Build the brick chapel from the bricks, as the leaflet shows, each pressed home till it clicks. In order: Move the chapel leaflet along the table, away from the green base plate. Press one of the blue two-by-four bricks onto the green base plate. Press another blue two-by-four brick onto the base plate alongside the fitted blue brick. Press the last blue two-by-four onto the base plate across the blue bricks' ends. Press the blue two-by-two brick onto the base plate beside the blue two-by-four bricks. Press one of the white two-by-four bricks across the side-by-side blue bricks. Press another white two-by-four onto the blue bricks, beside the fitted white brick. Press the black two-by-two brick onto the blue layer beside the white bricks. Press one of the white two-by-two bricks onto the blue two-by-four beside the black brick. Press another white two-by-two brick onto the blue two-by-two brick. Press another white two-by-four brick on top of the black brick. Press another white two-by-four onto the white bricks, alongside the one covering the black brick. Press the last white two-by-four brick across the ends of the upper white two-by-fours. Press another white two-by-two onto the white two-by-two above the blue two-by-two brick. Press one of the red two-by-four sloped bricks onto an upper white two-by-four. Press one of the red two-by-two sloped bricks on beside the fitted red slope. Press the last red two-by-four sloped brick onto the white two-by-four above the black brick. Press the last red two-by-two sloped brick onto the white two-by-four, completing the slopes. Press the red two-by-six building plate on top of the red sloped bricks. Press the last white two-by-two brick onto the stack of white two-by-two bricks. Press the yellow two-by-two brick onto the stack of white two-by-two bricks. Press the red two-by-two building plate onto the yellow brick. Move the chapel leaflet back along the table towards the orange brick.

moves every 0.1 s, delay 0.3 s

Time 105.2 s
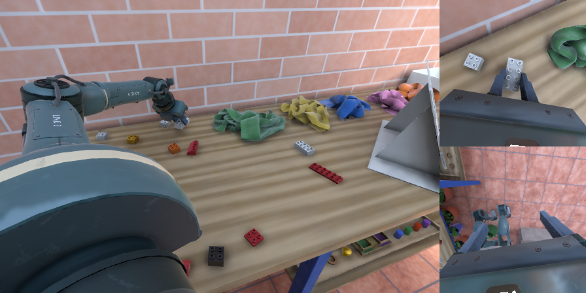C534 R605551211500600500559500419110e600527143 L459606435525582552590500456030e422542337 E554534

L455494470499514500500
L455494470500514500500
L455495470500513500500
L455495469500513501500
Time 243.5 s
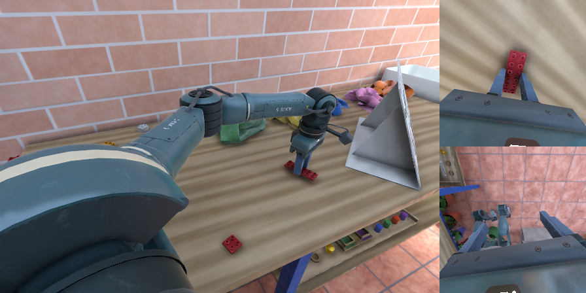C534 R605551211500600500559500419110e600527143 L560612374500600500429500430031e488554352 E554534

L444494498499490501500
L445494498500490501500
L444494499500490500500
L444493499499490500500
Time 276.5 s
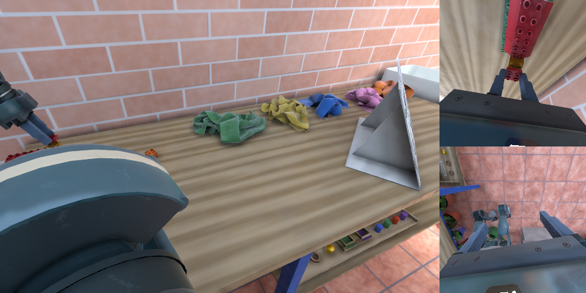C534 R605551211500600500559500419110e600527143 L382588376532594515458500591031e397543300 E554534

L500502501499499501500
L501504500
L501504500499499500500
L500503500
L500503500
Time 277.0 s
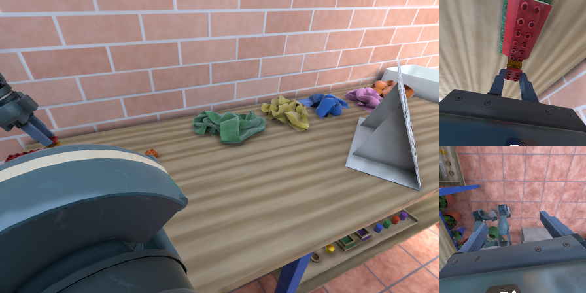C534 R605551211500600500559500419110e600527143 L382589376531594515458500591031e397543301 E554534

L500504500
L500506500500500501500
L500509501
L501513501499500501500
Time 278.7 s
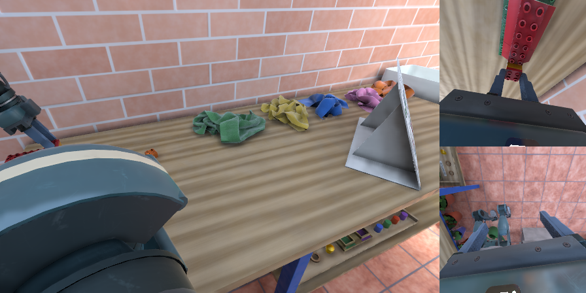C534 R605551211500600500559500419110e600527143 L382591376530594515457500590031e397544300 E554534

L501493500
L501482500
L509474499
L522472497e497491492
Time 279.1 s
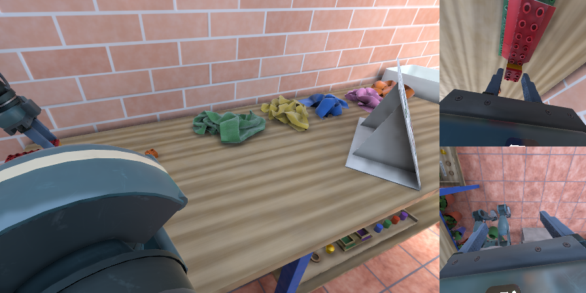C534 R605551211500600500559500419110e600527143 L382591376530594514457500590040e397543300 E554534

L533478495
L540489494
L542497494
L540500495
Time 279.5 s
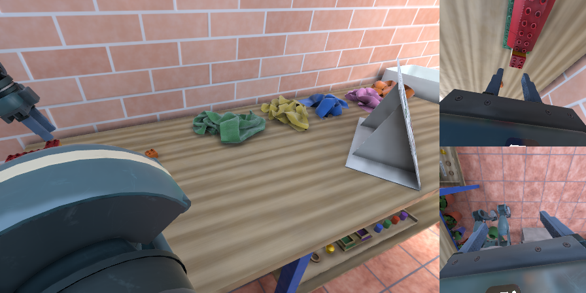C534 R605551211500600500559500419110e600527143 L387582376530594514457500590040e396540298 E554534

L531502496
L520506497
L511507498
hold
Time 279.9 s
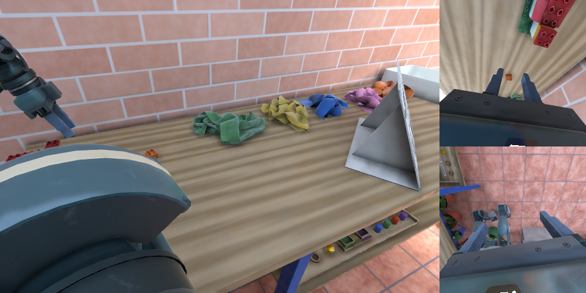C534 R605552211500600500559500419110e600528143 L404579373530594515457500590040e395539291 E554534

hold
hold
hold
hold
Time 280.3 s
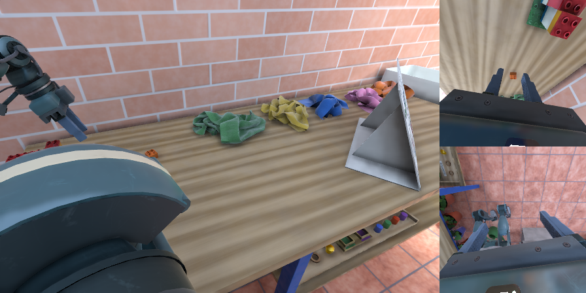C534 R605552211500600500559500419110e600528143 L410581372530594515457500590040e394539289 E554534

R500497500 L500497500
R500492500e500493500 L500492500e500495501
R500486500e500486500 L500486500e500488501
R500482500e500481500 L500482500e500481501
R500478500e500479500 L500478500e500478501
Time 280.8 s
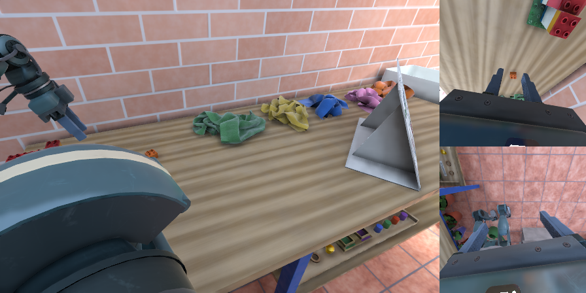C534 R605551211500600500559500419110e600527143 L410581372530594515457500590040e394539290 E554534

R500474500e500477501 L500473500e501477501
R500477500e500479501 L500477500e500479501
R500481500e500481500 L500481500e500481501
R500481500e500481500 L501481500e500481501
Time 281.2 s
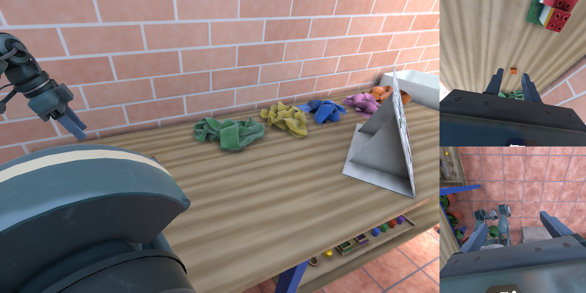C534 R605550211500600500559500419110e600528143 L410580372530594515457500590040e395540290 E554534

R500481500e500481500 L500481500e500481501
R500480500e500481500 L500481500e500480501
R500481500e500481500 L500481500e500481501
R500482500e500481500 L500482500e500481500
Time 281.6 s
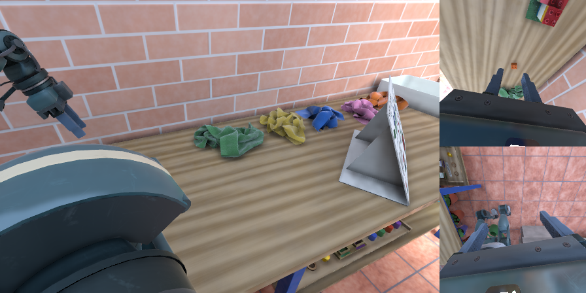C534 R605549211500600500559500419110e600528143 L410579372530594514457500590040e395540290 E554534

R500481500e500481500 L500481500e500481500
R500481500e500481500 L500481500e500481501
R500482500e500482500 L500482500e500482500
R500482500e500482500 L500482500e500482501
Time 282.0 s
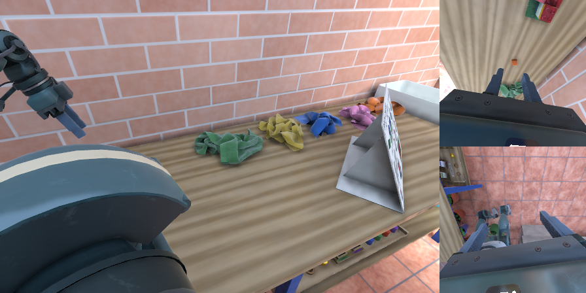C534 R605549211500600500559500419110e600526143 L410579372530594515457500590040e395539290 E554534

R500483500e500482500 L500483500e500482500
R500482500e500481500 L500482500e500481500
R500481500e500481500 L500481500e500481500
R500482500e500481500 L500482500e500481500
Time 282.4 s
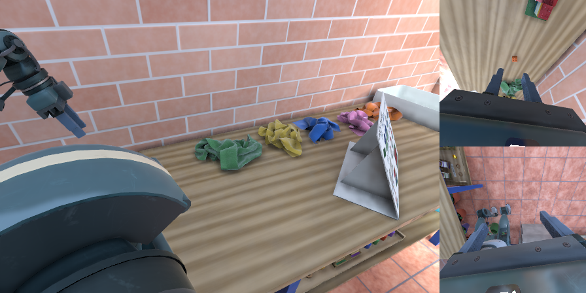C534 R605549211500600500559500419110e600528143 L410579372530594515457500590040e395540290 E554534

R500481500e500481500 L500481500e500481500
R500483500e500482499 L500483500e500482500
R500486500e500483498 L500486500e500483500
R500492500e500489498 L500492500e500489500
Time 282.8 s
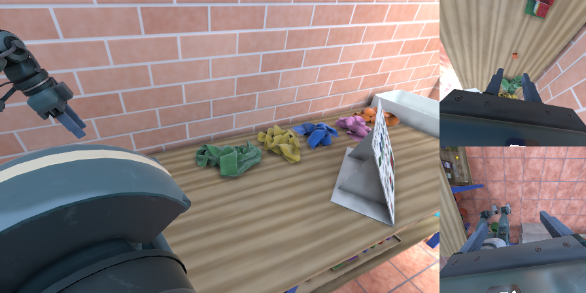C534 R605550211500600500559500419110e600528143 L410579372530594515457500590040e395540290 E554534

hold
hold
hold
hold
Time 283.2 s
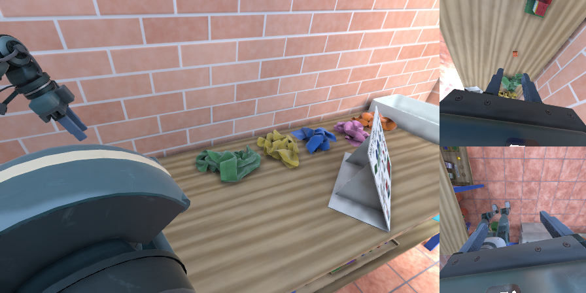C534 R605551211500600500559500419110e600528143 L410581372530594515457500590040e395540290 E554534

hold
B501499501
B505496504
B511492508
B518488514
B525483519
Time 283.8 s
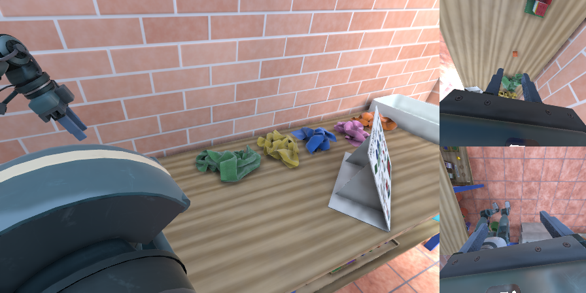C534 R605551211500600500559500419110e600527143 L410581372530594515457500590040e395540290 E554534

B531479523
B536475526
B540472530
B544469534
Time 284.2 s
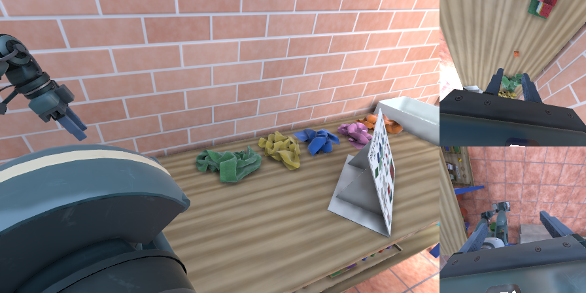C534 R605551211500600500559500419110e604527144 L410581372530594515457500590040e397540289 E554534

B548468536
B551466538
B552465539
B552465539
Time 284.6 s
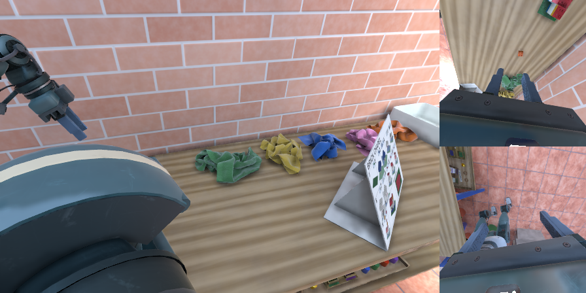C534 R605551211500600500559500419110e600527143 L410581372530594515457500590040e395540290 E554534

B552466538
B551466538
B549467537
B545469534
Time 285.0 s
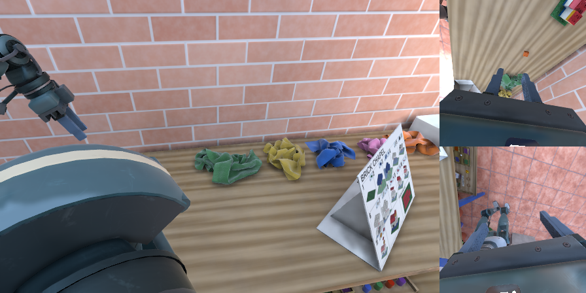C534 R605551211500600500559500419110e605527145 L410581372530594515457500590040e397540289 E554534

B542472531
B537474528
B532478524
B526482520
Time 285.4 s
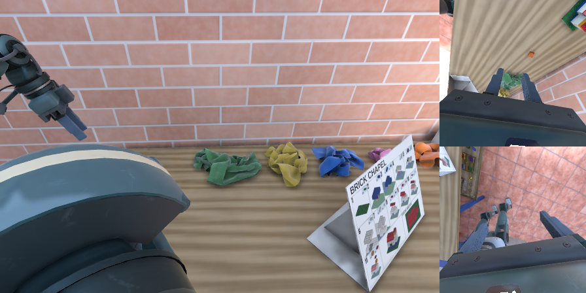C534 R605551211500600500559500419110e600527143 L410581372530594515457500590040e394540290 E554534

B521486516
B514490511
B507494506
hold
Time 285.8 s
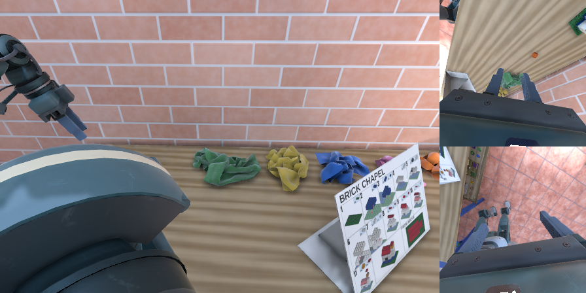C534 R605551211500600500559500419110e601527143 L410581372530594515457500590040e395540289 E554534

hold
hold
hold
hold
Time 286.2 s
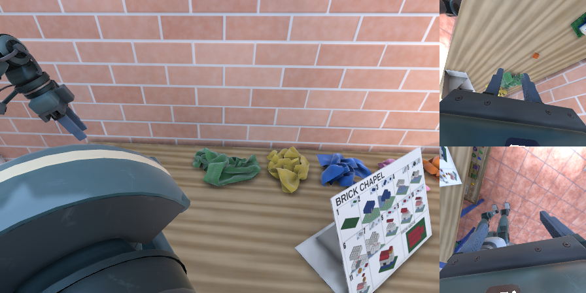C534 R605551211500600500559500419110e600527143 L410581372530594515457500590040e394540290 E554534

L500500499
hold
hold
hold
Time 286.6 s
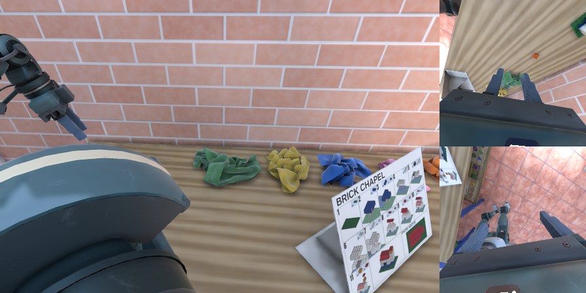C534 R605551211500600500559500419110e600527143 L410581372530594515457500590040e394539290 E554534

L515501499500507502495
L531503498501513504500
L540504498501516506500
L541504497501517506500
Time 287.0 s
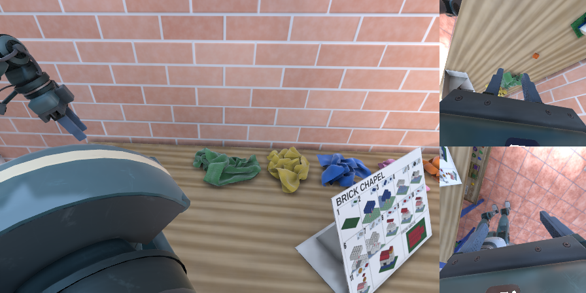C534 R605551211500600500559500419110e600527143 L411581372530594514458500591040e395540290 E554534

L542504497502518505500e503501514
L542503498503518505500e503502514
L542503498503518505500e504501516
L541504498503518505500
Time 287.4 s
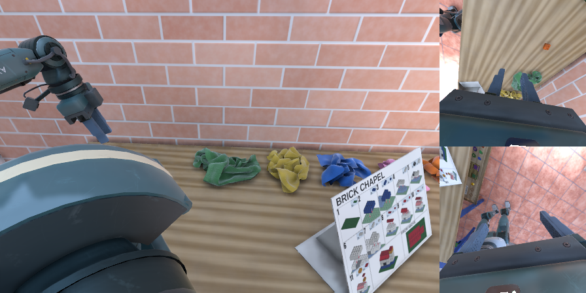C534 R605551211500600500559500419110e600527143 L428583371525596509482495598035e395538293 E554534

L542504498503518504500
L542503499503517504500
L542504499504517504500
L542504498505518503500e511504525
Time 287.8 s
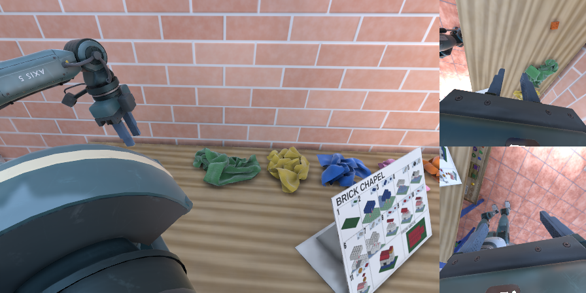C534 R605551211500600500559500419110e600527143 L446584370519598508510490599035e397538300 E554534

L542503498505518503500e513505527
L542503499505518503500e515504528
L542504499505517502500e518504529
L543504499505517502500e520507530
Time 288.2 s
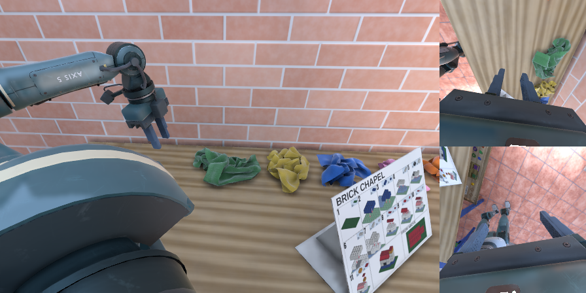C534 R605551211500600500559500419110e600527143 L464586369516598509536485592035e401538310 E554534

L543503499505518502500
L543504498505518501500
L543503498506517501500
L543503499506517500500
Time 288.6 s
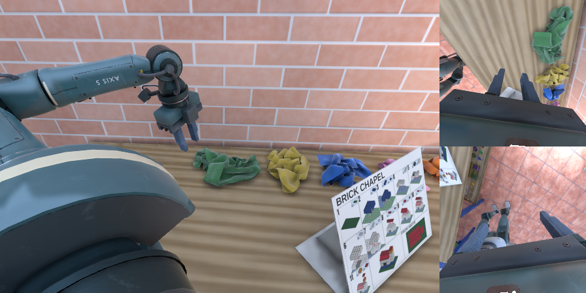C534 R605551211500600500559500419110e600527143 L485587368515598513563480575035e411541326 E554534

L543503499506518500500
L543503499506518500500
L543504499506518499500
L543504499506517498500
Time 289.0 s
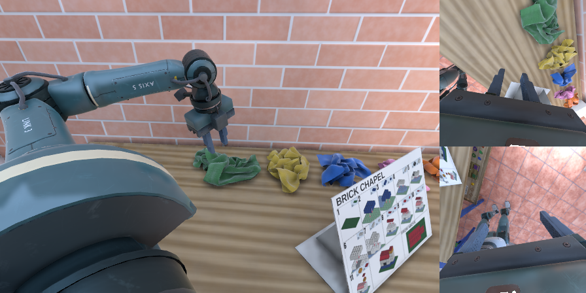C534 R605551211500600500559500419110e600527143 L504588368518597517580475554035e423545338 E554534

L543503498506517498500
L544503498506518498500
L544503498506518498500
L544503498505517497500e530508511
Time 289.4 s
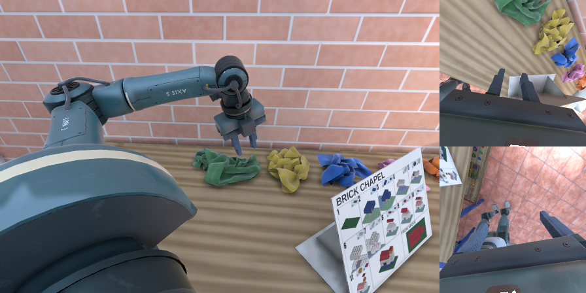C534 R605551211500600500559500419110e600527143 L523590367525595520591470529035e436550346 E554534

L544503498505517497500e529506509
L544503498505518496500e531505508
L544503497505518496500e530507506
L544502497504517496500
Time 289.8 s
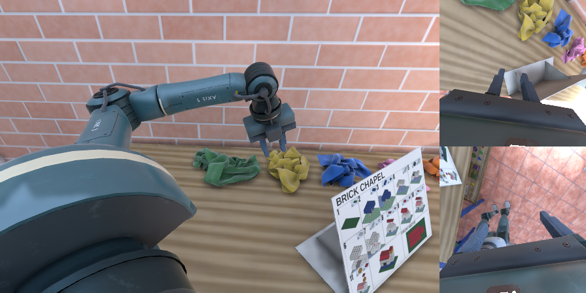C534 R605551211500600500559500419110e600527143 L543592366533592520594466501035e450555351 E554534

L544503497504517495500
L543504497504518495500
L543503497504518495500
L543502496503517494500
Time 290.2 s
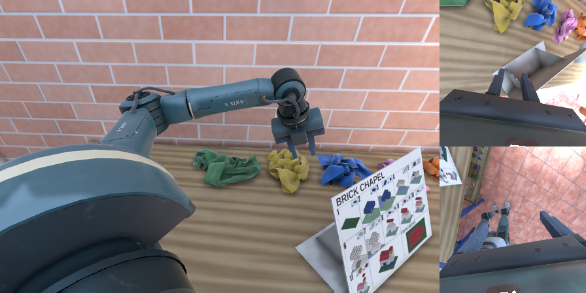C534 R605551211500600500559500419110e600527143 L562593365544589515588461474035e464558353 E554534

L544502496502517494500
L544503496502518494500
L544502496502518494500
L543502496502517494500
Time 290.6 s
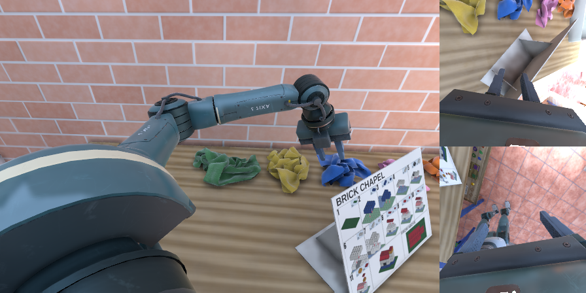C534 R605551211500600500559500419110e600527143 L581594363553584506575456450035e478561353 E554534

L541502496502517494500
L538503496501516494500
L529502496500512495500
L519501498500508497500
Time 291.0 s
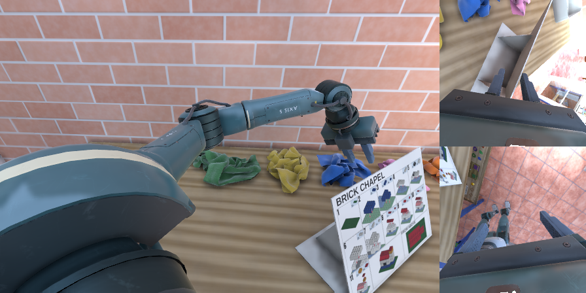C534 R605551211500600500559500419110e600527143 L598595361559580494557453433035e490563350 E554534

L509500500
L502499500501501499500
hold
hold
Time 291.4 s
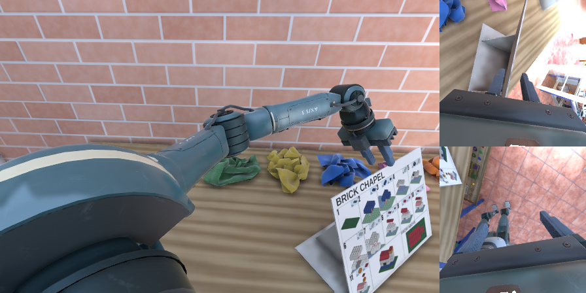C534 R605551211500600500559500419110e600527143 L609595360562577484543450425035e504564345 E554534

L502510497
L504521494
L506527490
L506527488500499500500
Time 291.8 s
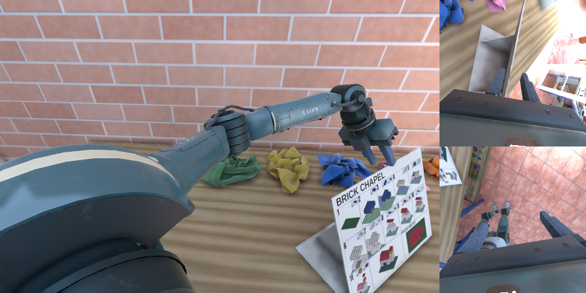C534 R605551211500600500559500419110e600527143 L610597360563576484542450424035e504564345 E554534

L506522489
L504515492
L502507496
hold
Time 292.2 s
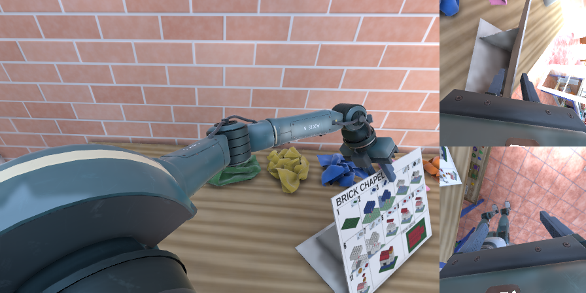C534 R605551211500600500559500419110e600527143 L612607355563576485543450425035e505568343 E554534

hold
L500500501500500500466
hold
hold
hold
